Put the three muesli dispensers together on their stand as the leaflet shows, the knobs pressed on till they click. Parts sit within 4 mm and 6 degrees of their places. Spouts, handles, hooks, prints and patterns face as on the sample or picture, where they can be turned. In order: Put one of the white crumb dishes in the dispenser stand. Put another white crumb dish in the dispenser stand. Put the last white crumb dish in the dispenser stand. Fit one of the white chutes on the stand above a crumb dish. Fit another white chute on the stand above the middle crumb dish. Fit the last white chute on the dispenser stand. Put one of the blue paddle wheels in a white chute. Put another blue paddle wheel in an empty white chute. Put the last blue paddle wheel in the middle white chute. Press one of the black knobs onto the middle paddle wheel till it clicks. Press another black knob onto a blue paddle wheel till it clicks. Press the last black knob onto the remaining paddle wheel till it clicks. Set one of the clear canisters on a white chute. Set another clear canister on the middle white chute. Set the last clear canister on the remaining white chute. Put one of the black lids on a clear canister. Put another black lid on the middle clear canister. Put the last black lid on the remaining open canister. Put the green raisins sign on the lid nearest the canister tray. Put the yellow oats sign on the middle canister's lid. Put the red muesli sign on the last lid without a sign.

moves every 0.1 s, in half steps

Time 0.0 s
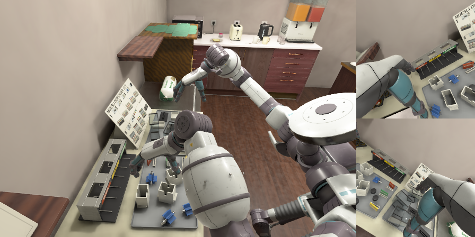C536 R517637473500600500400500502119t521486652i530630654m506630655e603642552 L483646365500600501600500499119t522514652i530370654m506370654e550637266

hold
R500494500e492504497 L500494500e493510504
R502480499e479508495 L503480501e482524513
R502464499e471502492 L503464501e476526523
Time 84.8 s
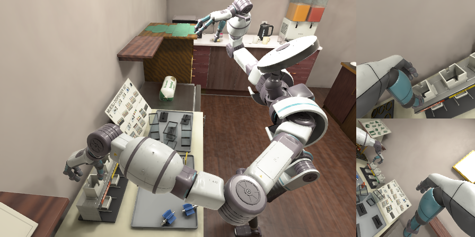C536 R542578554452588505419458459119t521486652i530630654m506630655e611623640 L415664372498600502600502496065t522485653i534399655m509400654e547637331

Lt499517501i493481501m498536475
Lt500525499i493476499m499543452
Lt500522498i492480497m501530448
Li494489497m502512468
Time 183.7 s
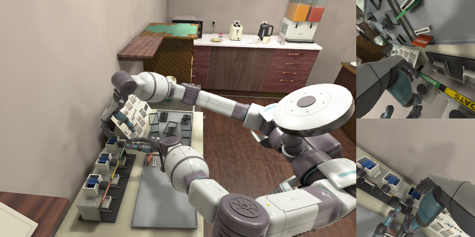C536 R433659433529596498404529504100t522497653i533618655m509618655e517648506 L443678432400503508491452413050t521477653i534407654m509407654e538627307

R502462499e504462498 L500462500e502496490
R503456501e504458496 L503456501e502488495
R500442500e504448496 L500442500499500503500e504474494
R500446500e505448497 L502448499e504472496
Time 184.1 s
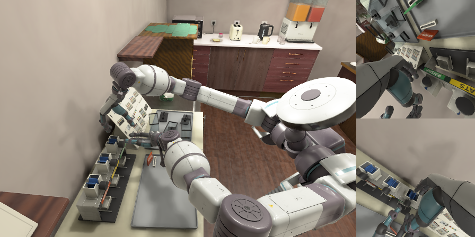C536 R433649433529596498404529504100t522497653i533618655m509618655e518638505 L443668432400503508491451413050t521477653i534407654m509407654e539624306

R500452500e505450497 L500452500e505470497
R500460500e506458499 L500462500e504474498
R500458500501500502500e506456499 L497458499e504472498
R500452500e506450499 L497452499e505466497
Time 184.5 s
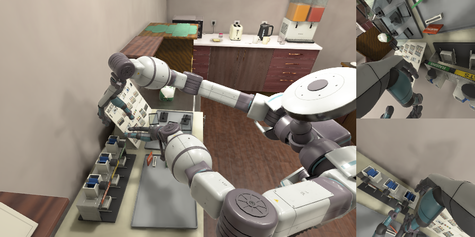C536 R433639433528596498404528504100t522497653i533618655m509618655e519629505 L443658432400502508492451413050t521477653i534407654m509407654e540617305

R502450499e508448498 L500450500e506464499
R502456499e507452496 L504456500e506466499
R500452500e507450496 L503452501e506466499
R500450500e510446497 L500450500501500502500e507462501
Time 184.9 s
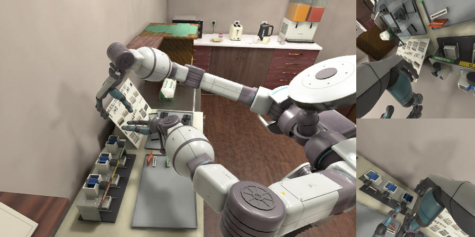C536 R433629433528596498404528504100t522497653i533618655m509618655e520618504 L443648432400502508492451413050t521477653i534407654m509407654e541610305

R500452500e510446497 L498452501e507460501
R501464502e508460498 L500466500e508472503
R501466502e508462498 L500466500e508472503
R500458500498500501500e511452499 L500458500e510466502
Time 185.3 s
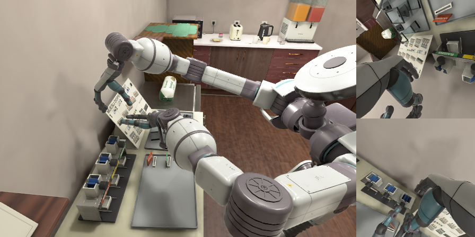C536 R434621433528596498404528504100t522497653i533618655m509618655e522608503 L443640432400502508492451413050t521477653i534407654m509407654e543603306

R500462500e512454496 L500460500e510468502
R502464499e511454495 L503466501e511472504
R500460500e514448493 L500460500e513468504
R499468498e515448490 L500470500e514472506
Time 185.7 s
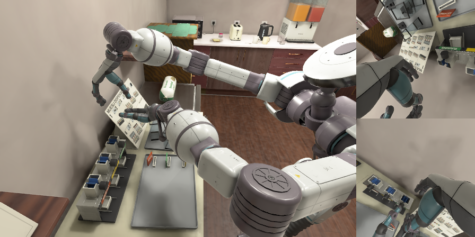C536 R434612433528596498404528504100t522497653i533618655m509618655e525598502 L443631432400501508492451413050t521477653i534407654m509407654e545596307

R497486499502500499500e513458491 L500484500499500498500e513484507
R496502500e508476494 L497500499501500497500e507500505
R494514501501500497500 L496514500501500497500e500514500
Le499510498
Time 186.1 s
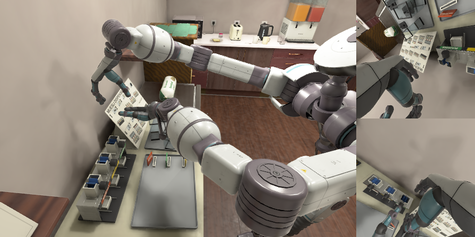C536 R433611433529596498404529504100t522497653i533618655m509618655e526593500 L443630432400503508491452413050t521477653i534407654m509407654e547595308

hold
hold
hold
R504498500t500502500i500497500m500497500 L509492491502494495500
